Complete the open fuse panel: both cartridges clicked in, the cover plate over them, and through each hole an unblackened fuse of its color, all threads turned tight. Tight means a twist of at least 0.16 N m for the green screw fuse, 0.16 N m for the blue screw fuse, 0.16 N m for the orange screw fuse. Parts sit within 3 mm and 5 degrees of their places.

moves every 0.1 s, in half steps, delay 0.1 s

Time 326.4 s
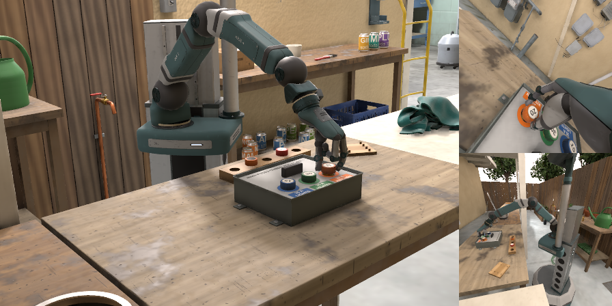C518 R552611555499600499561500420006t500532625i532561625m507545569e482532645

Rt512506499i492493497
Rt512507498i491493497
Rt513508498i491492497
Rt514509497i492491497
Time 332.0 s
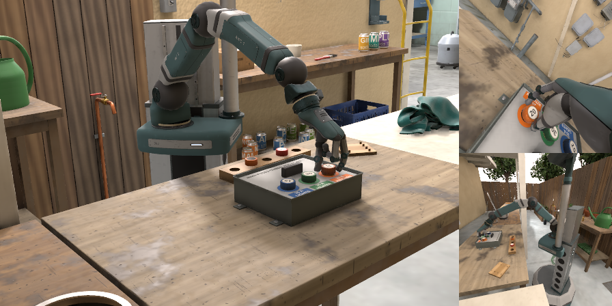C518 R552611555499600499561500420007t498532625i533562625m507545569e482532644

Rt510507500i494492498
Rt511506499i494493497
Rt512506499i492493497
Rt513507498i492493497
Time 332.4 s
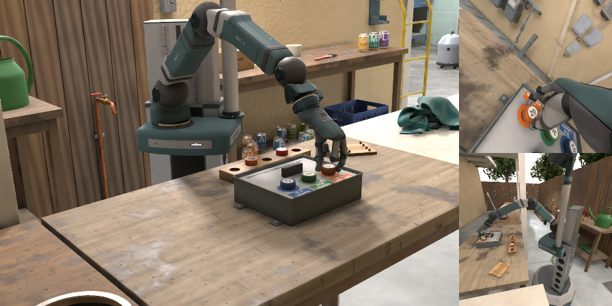C518 R552611555499600499561500420007t502531625i530562625m507545569e482532644

Rt513507498i491493497
Rt513508497i491492497
Rt513510497i492491497
Rt511512497
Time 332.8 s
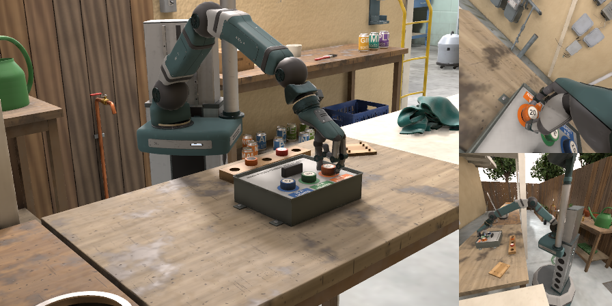C518 R552611555499600499561500420015t510526625i520567625m507545569e482532644

Rt509513497i498489497
R499498502t504498500i498503500
Rt502496499i498505500
Rt499496500i500505500
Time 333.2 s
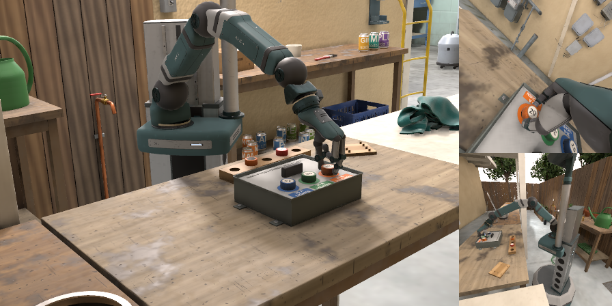C518 R552611555499600499561500420018t517524625i515570625m507545569e482532644

Rt492498500i508502500
Rt484502500i515497500
Rt481507500i518492500
Rt486509500i512491500
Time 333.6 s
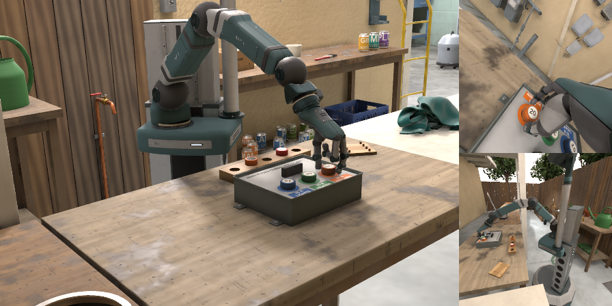C518 R552611555499600499561500420021t507522625i526571625m507545569e482532645

Rt496511500i504490499
Rt506513499i496489498
Rt510513499i493488497
Rt510507499i493491497
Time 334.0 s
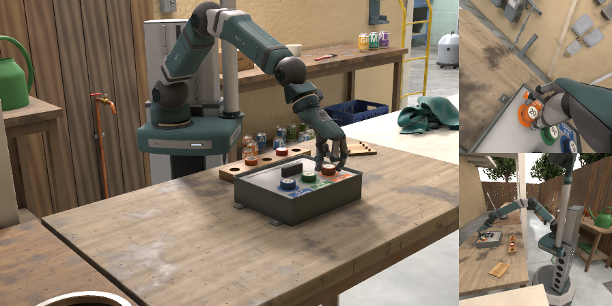C518 R552611555499600499561500420006t499532625i533561625m507545569e482532645

R500500500t510506499i493492497
Rt511506499i493493497
Rt512507498i492493497
Rt513508498i492493497
